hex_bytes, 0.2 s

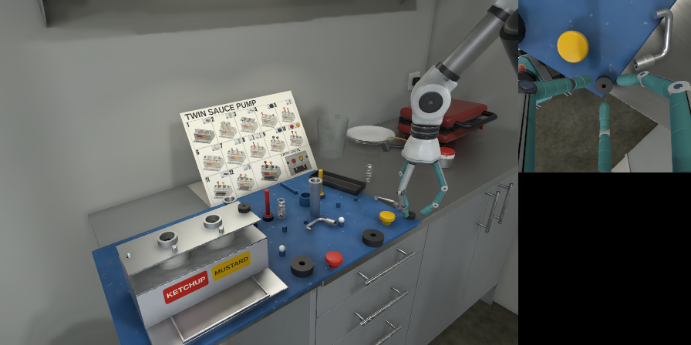R 371 486 743, 0 100 -1, 80 0 60, 40, tips 0 -26 199, 23 13 199, -23 14 199. Base. Camera 525, -2 43 90, 100 6 0

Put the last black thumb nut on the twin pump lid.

8067F785F800800800C59800800800800800800800800800800800800
